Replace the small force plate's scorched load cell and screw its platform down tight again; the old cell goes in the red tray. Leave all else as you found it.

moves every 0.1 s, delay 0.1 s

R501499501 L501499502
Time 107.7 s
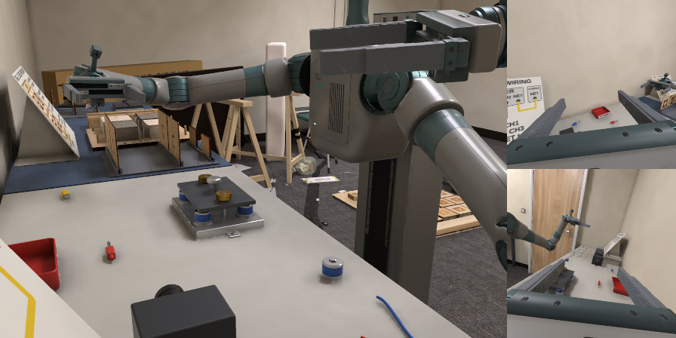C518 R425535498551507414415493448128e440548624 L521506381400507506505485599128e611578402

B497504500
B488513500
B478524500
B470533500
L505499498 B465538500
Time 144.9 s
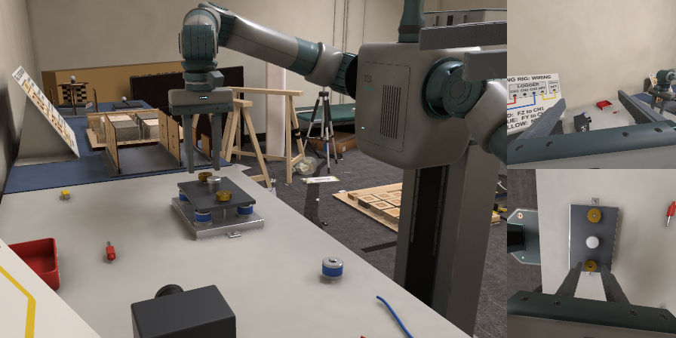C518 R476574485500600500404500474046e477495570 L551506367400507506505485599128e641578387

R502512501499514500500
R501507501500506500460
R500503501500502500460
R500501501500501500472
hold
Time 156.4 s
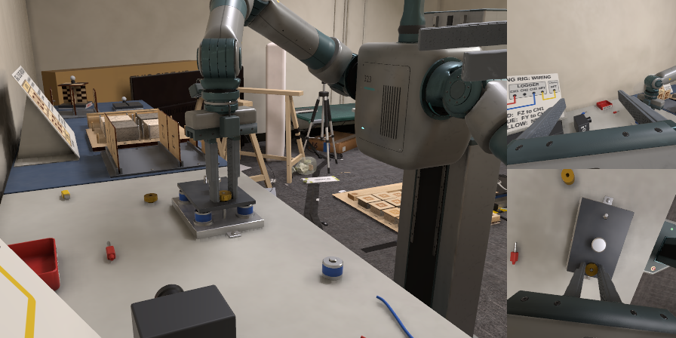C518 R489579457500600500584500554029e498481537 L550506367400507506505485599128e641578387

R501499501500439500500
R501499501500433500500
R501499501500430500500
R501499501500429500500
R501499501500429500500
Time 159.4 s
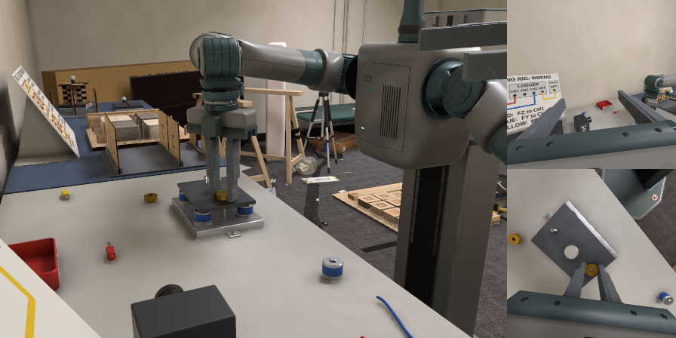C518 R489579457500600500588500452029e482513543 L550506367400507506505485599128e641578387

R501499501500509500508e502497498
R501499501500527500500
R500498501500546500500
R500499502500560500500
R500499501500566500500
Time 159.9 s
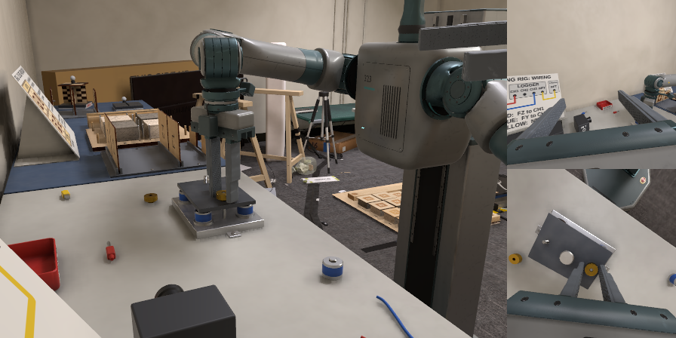C518 R489579457500600500566500425037e482511543 L551506367400507506505485599128e641578387

R501499501500567500500
R501499501500568500500e504490498
R501498502500568500500
R500498502499568500500
R500499502499568500500
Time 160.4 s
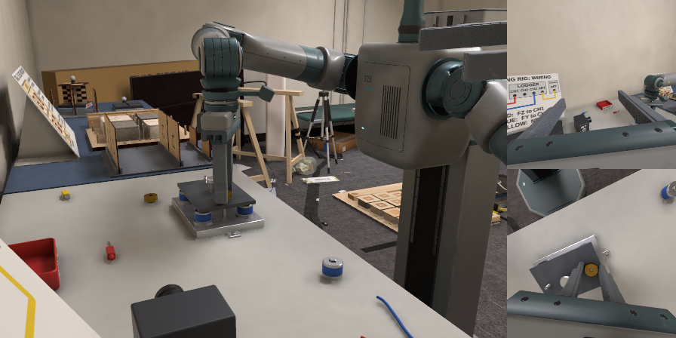C518 R489579457500600500475500403037e483507543 L550506367400507506505485599128e641578387

R500499501500568500500
R501499501500568499500
R501499501500568500500e506488496
R500499501500568500500
R500498501500568500500
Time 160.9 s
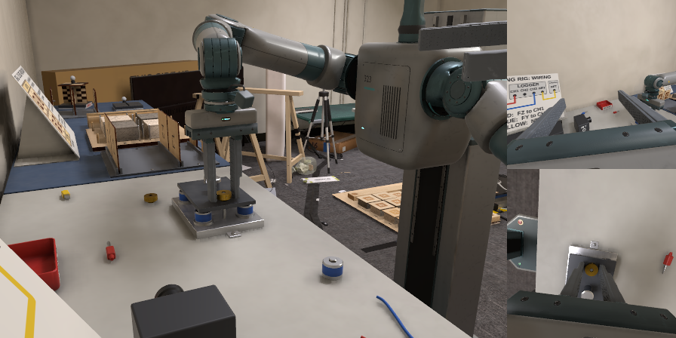C518 R489579457500600500405500468037e484503542 L550506367400507506505485599128e641578387

R500499501499568500500
R500498501500568500500
R501499501500568500500e508485496
R501499501500568500500
R501499501500568500500
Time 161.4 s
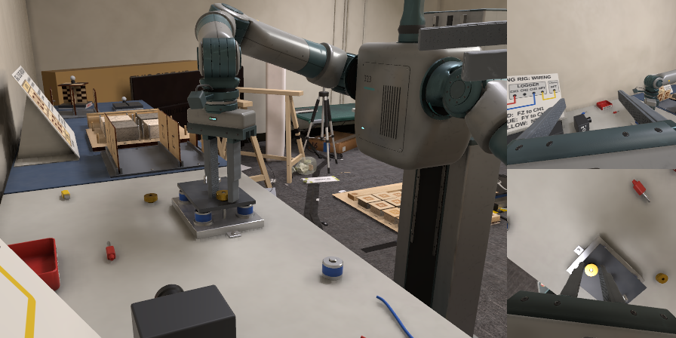C518 R488579457500600500421500562037e487497542 L550506367400507506505485599128e641578387

R501499502500568500500
R500498502500568500500
R500498502500568500500
R501498501500568500500
R501499501500567500500e515483491
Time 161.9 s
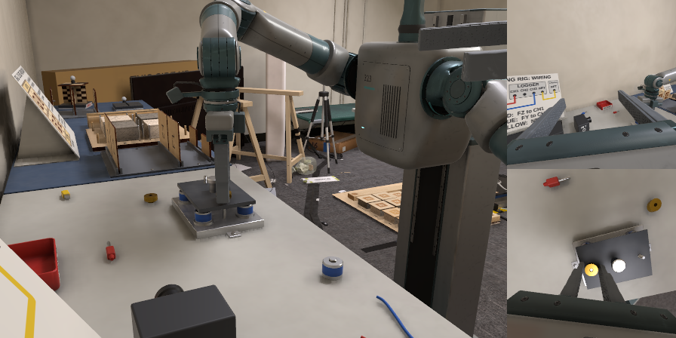C518 R488579457500600500509500600037e490490541 L550506367400507506505485599128e641578387

R501499501500567500500
R500499501500564500500
R500499501500543500500
R500499501500516500483
R500499502500481500500
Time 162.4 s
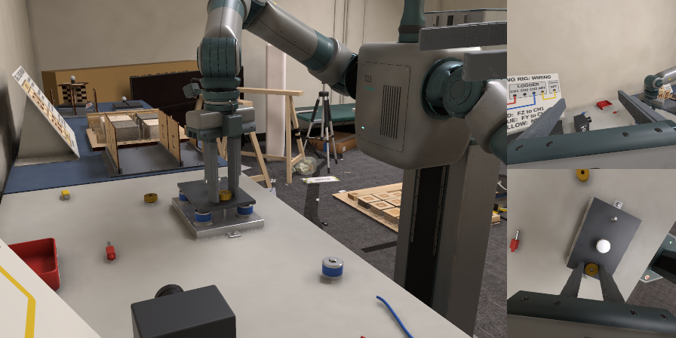C518 R489579457500600500580500560036e496483538 L551506367400507506505485599128e641578387

R500498502500454500500
R500498501500437500500
R500498501500431500500
R500498501499429500500
R500498501499429500504
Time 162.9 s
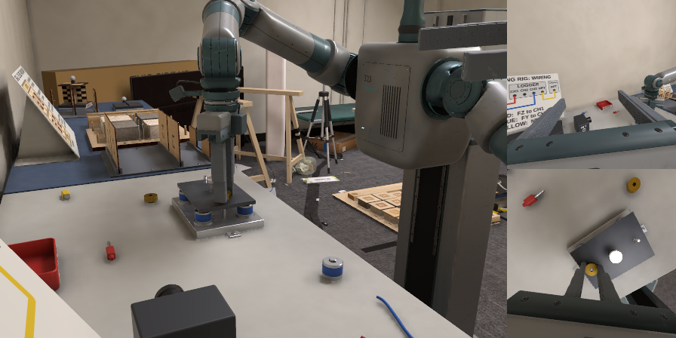C518 R489579457500600500521500598027e492488540 L550506367400507506505485599128e641578387

R500498501499428500500
R500498501499428500500
R500498501499428500500e492517501
R500498501499429500500
R500498501499429500500
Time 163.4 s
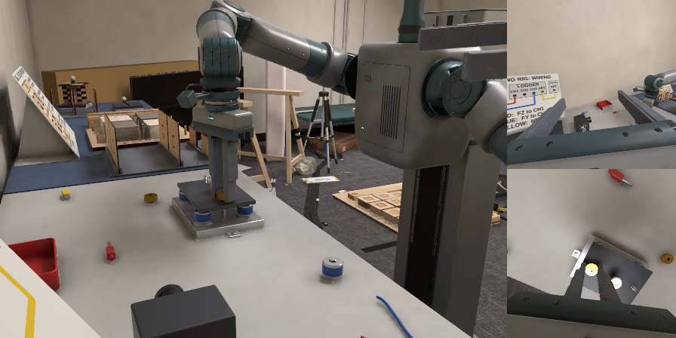C518 R489579458500600500426500567027e488496542 L550506367400507506505485599128e641578387

R500498501499428500500
R500498500499428500500
R500498500499428500500
R500498500500429500500
R501498500500429500500e497514499
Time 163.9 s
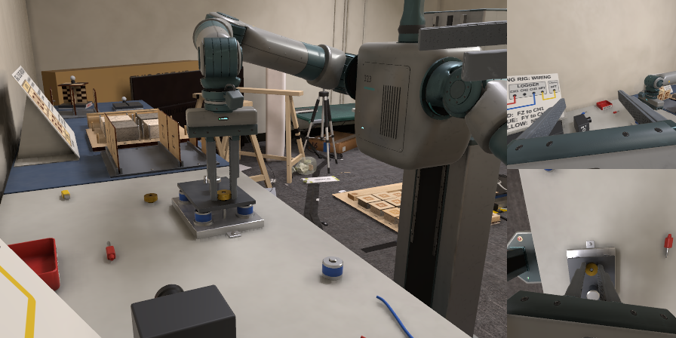C518 R488579458500600500405500470027e485502543 L550506367400507506505485599128e641578387

R501498501500428500500
R501498501500428500500
R501498501500428500500
R501498501500428500500e499509498
R501498501500428500500
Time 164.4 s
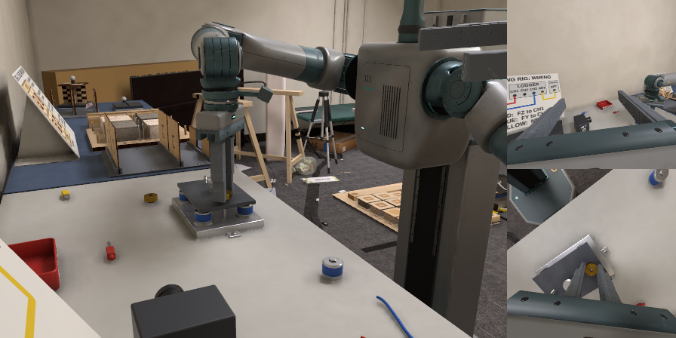C518 R488579457500600500478500403027e483507543 L550506367400507506505485599128e641578387

R501498501500428500500
R501498501500428500500
R501498501500428500500
R501498501500428500500
R501498501500432500500
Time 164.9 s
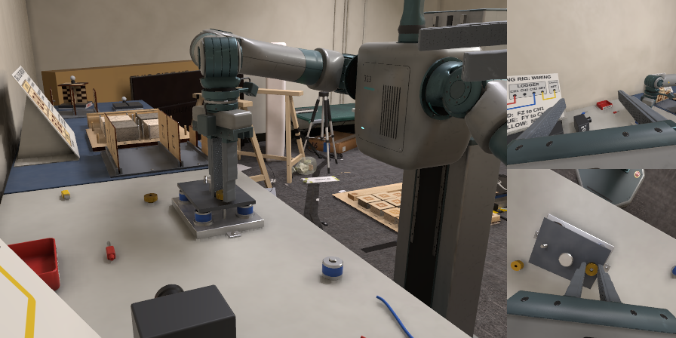C518 R488579457500600500573500432027e482511543 L550506367400507506505485599128e641578387

R501498502500452500500
R501498502500474500500
hold
hold
hold
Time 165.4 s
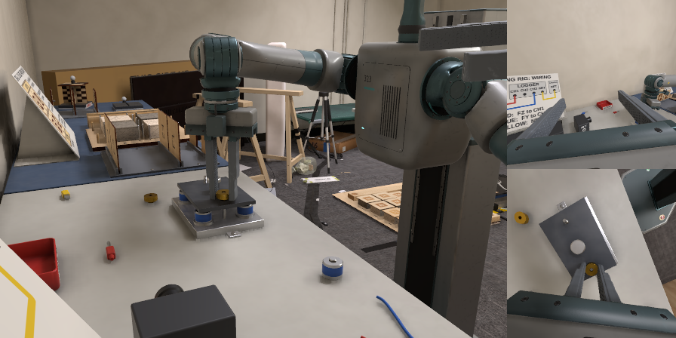C518 R489579457500600500598500478027e482514543 L550506367400507506505485599128e641578387

hold
R501498502500503500510
R501498502500509500500
R500499501500528500500
R500500501500548500500e503494496
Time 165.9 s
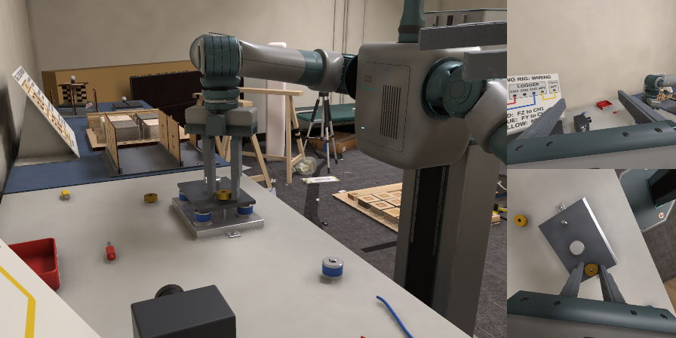C518 R489578458500600500596500472037e482514543 L551506367400507506505485599128e641578387

R500500501500563500500
R501499501500569500500
R501498502500571500500
R501498501500572500500
R500499501499572500500
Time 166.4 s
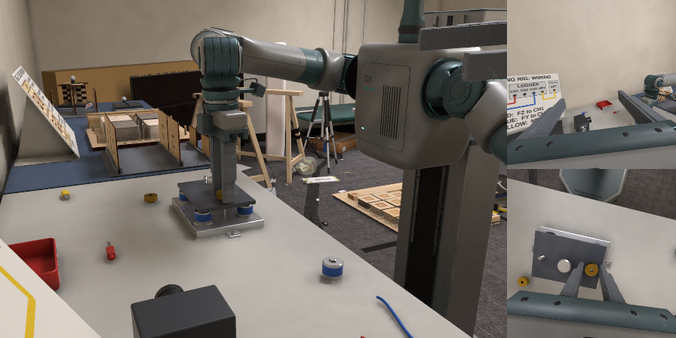C518 R489579457500600500537500407037e482510543 L550506367400507506505485599128e641578387

R500499501499572500500e503490498
R501499501499571500500
R501499501500571500500
R501499502500572499500
R500498501500572500500e505489498
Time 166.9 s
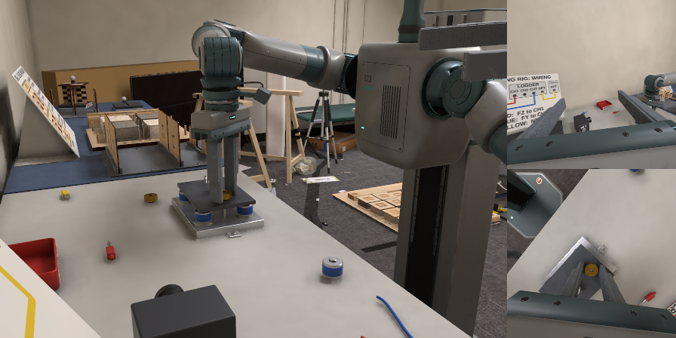C518 R489579457500600500438500421037e483506543 L550506367400507506505485599128e641578387

R500498501500572500500
R500499501500572500500
R501499501499572500500e506486497
R501499502499571500500
R501498502500571500500
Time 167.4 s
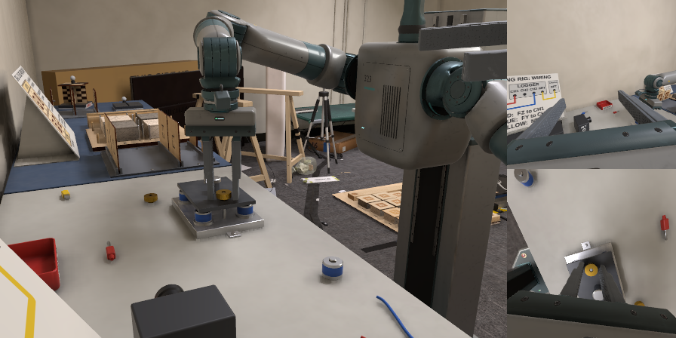C518 R489579457500600500401500514037e485501542 L550506367400507506505485599128e641578387

R501499502500571500500
R500499501500572500500
R501499501500572500500e511483494
R501499501500572500500
R500498501500572500500
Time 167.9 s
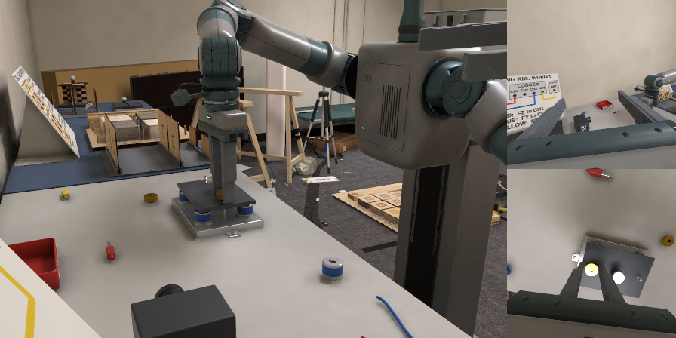C518 R489579457500600500462500593037e488494541 L550506367400507506505485599128e641578387

R500498501500572500500
R500499501500571500500
R500499501500571500500
R500499502500567500500
R500498502500546500500
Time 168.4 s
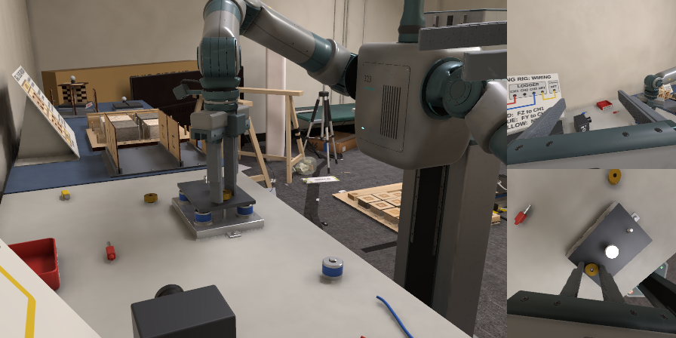C518 R488579457500600500561500579037e493486539 L550506367400507506505485599128e641578387

R501499501500517500483
R501499501500482500500
R500499501500454500500
R500499501500437500500
R500499501499430500500
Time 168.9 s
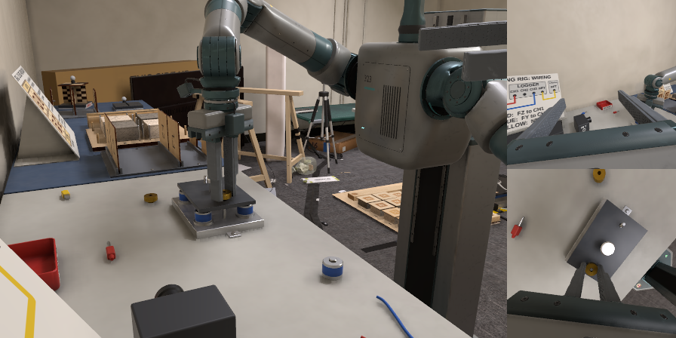C518 R489579457500600500558500581027e494485539 L550506367400507506505485599128e641578387

R500499501499429500504
R500499501499428500500e489518503
R500499501499429500500
R500499501499428500500
R500499501499428500500
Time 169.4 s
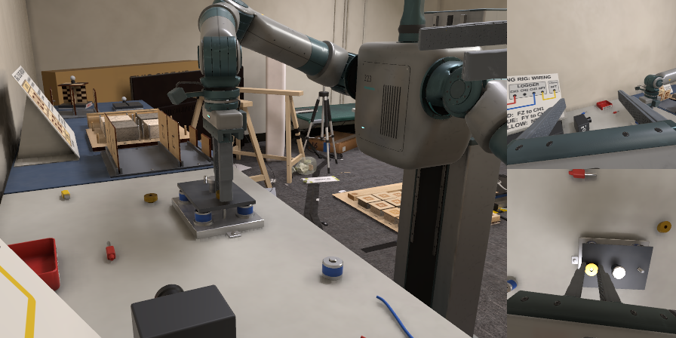C518 R489579457500600500460500592027e489493541 L551506367400507506505485599128e641578387

R500499501499428500500
R500499501499429500500
R500499501499429500500
R500499501500428500500
R501499501500428500500
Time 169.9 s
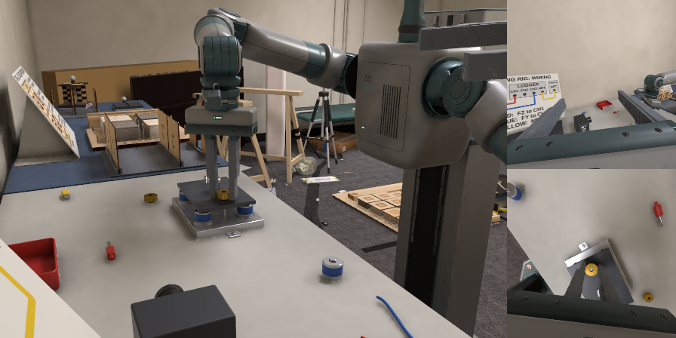C518 R489579457500600500401500512027e486500542 L551506367400507506505485599128e641578387

R501499501500428500500e497513499
R501499501500428500500
R501499501500428500500
R501499501500428500500
R501499501500429500500
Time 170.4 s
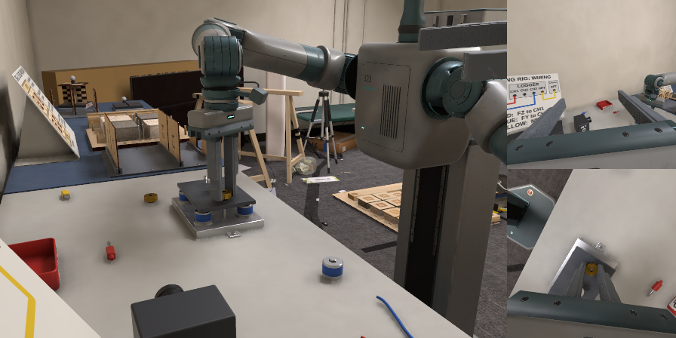C518 R488578457500600500440500420027e484505543 L550506367400507506505485599128e641578387

R501499501500429500500
R501499501500428500500
R501499501500428500500e499509499
R501499501500428500500
R501499501500428500500
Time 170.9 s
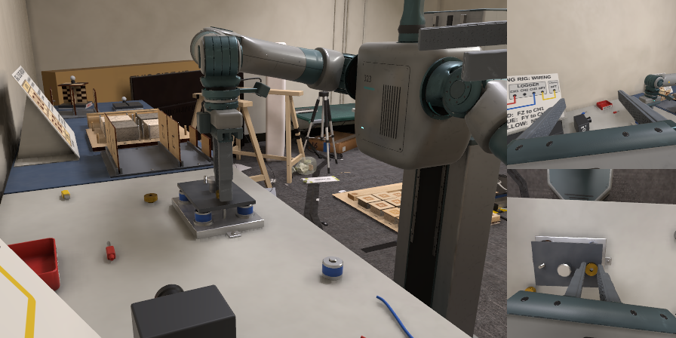C518 R488578457500600500539500408027e482510543 L550506367400507506505485599128e641578387

R501499501500428500500
R501499501500432500500
R500499501500452500500
R500499501500474500500
hold
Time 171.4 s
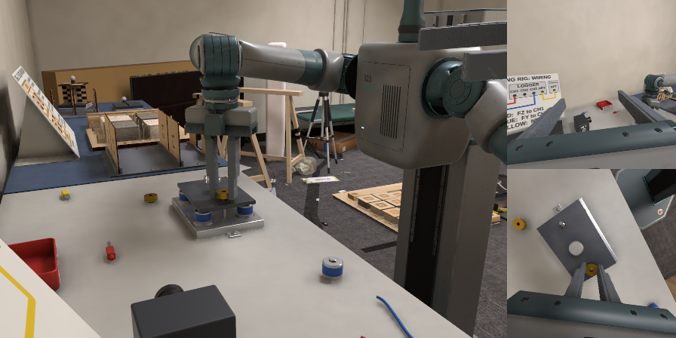C518 R489578457500600500597500474027e482513543 L550506367400507506505485599128e641578387

hold
hold
hold
R500499501500503500510
R500499501500509500500
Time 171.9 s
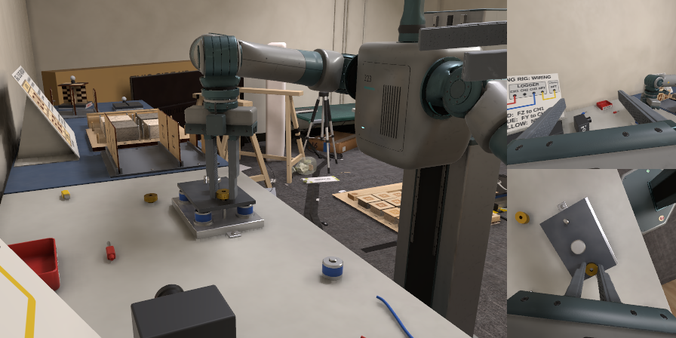C518 R489578457500600500598500478030e482514543 L551506367400507506505485599128e641578387

R501500502500528500500
R501499502500548500500
R501499502500563500500e502492500
R501499501500569500500
R501499501500571500500
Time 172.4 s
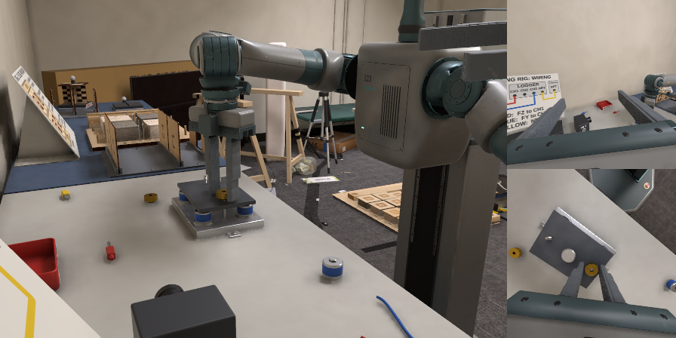C518 R488579457500600500571500430037e482512543 L550506367400507506505485599128e641578387

R501499501500572500500
R500499501500572500500
R500498501500572500500
R500498501500572500500e504490498
R501498501500572500500
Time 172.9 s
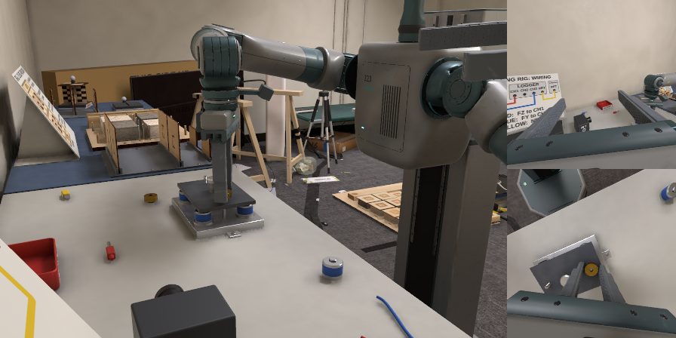C518 R488578457500600500475500403037e483509543 L550506367400507506505485599128e641578387

R501499502500572500500
R501499502500571500500
R501499502499571500500e505486497
R500499501499572500500
R500498501500572500500
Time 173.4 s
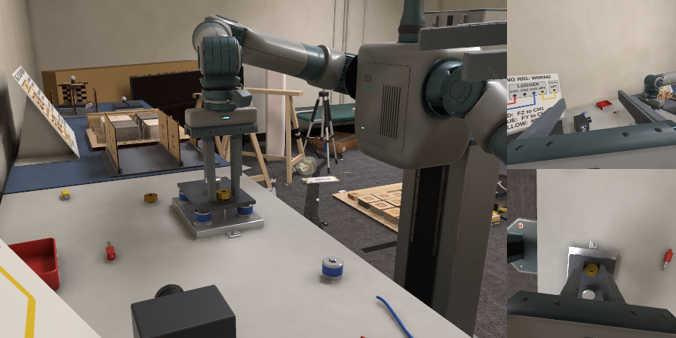C518 R489579457500600500404500473037e484504542 L550506367400507506505485599128e641578387

R500499501500572500500
R501499501500572500500
R501499502500572500500
R501499501500571500500
R501498501500571500500
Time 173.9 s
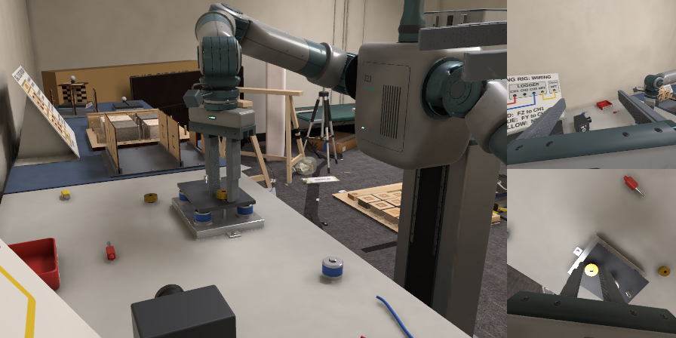C518 R489579457500600500428500570037e487497542 L550506367400507506505485599128e641578387

R500499501500571500500e511483494
R500499501500572500500
R500499502500572500500
R501498501500572500500
R501498501500572500500
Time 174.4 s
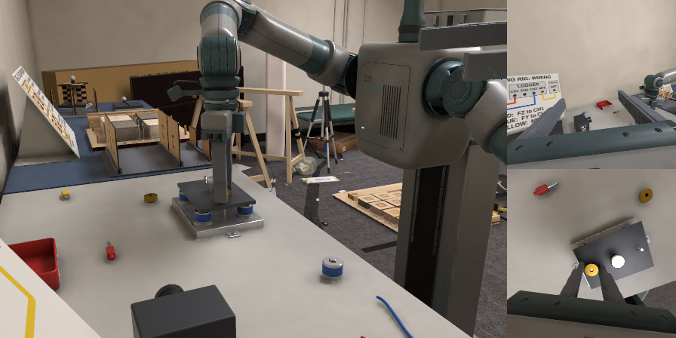C518 R488579457500600500524500597037e491490541 L551506367400507506505485599128e641578387

R501499501500567500500
R500499501500545500500
R500499502500517500483
R500499502500482500500
R501499502500455500500
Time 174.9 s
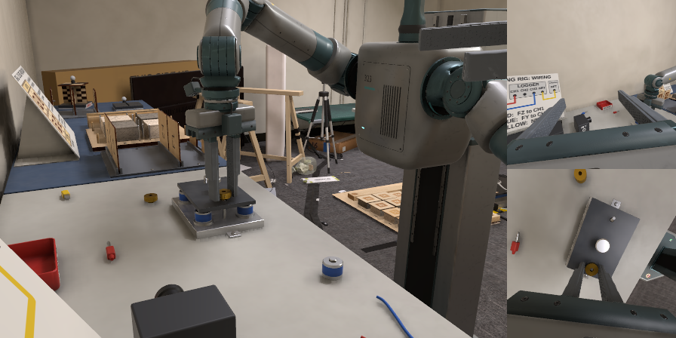C518 R489579457500600500579500561028e495484539 L551506367400507506505485599128e641578387

R500499501500437500500
R500499501500431500500
R500499501499429500500
R500499501499428500504
R500499501499428500500e491518502
